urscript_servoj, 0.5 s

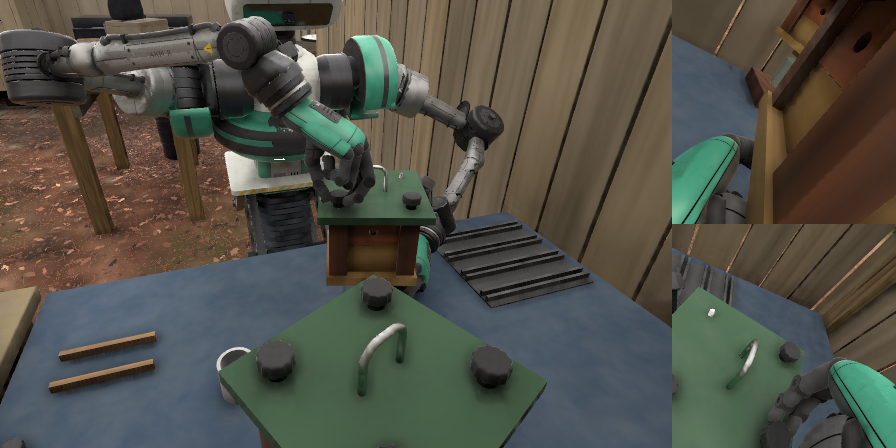R joints 122 39 -94 99 110 -60 -3, 508 -12 256, 0 0 -100, 45 89 0, 18, tips 14 30 124, 24 64 125, 6 62 124, -10 40 59, -21 40 54. L joints 38 65 -59 118 126 -3 9, 474 63 58, 0 -95 -30, -100 0 0, 78, tips 15 2 124, 23 -91 125, 6 -91 126, -10 -43 56, -22 -42 51. Torso joints 198. Base. Camera 994 -168 513, -82 26 -51, 30 95 0
servoj([2.1359, 0.6757, -1.6377, 1.7259, 1.9233, -1.0488, -0.0544]) # right
rq_move(206) # right
set_thumb([0.014, 0.030, 0.124]) # right
set_index([0.024, 0.064, 0.125]) # right
set_middle([0.006, 0.062, 0.124]) # right
set_ring([-0.010, 0.040, 0.059]) # right
set_little([-0.021, 0.040, 0.054]) # right
servoj([0.6701, 1.1392, -1.0252, 2.0510, 2.1997, -0.0449, 0.1637]) # left
rq_move(48) # left
set_thumb([0.015, 0.002, 0.124]) # left
set_index([0.023, -0.091, 0.125]) # left
set_middle([0.006, -0.091, 0.126]) # left
set_ring([-0.010, -0.043, 0.056]) # left
set_little([-0.022, -0.042, 0.051]) # left
set_torso([0.198])
set_base([0.000, 0.000, 0.0000])

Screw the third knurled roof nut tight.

servoj([2.4258, 0.5026, -1.8687, 1.8822, 1.5132, -1.2553, 1.3328]) # right
rq_move(246) # right
set_thumb([0.018, 0.046, 0.119]) # right
set_index([0.023, 0.056, 0.122]) # right
set_middle([0.006, 0.056, 0.122]) # right
set_ring([-0.010, 0.042, 0.057]) # right
set_little([-0.021, 0.041, 0.051]) # right
servoj([0.6692, 1.1388, -1.0240, 2.0506, 2.2000, -0.0472, 0.1636]) # left
rq_move(86) # left
set_thumb([0.017, -0.034, 0.122]) # left
set_index([0.023, -0.073, 0.125]) # left
set_middle([0.005, -0.073, 0.124]) # left
set_little([-0.021, -0.042, 0.051]) # left
set_base([0.000, 0.000, 0.0003])
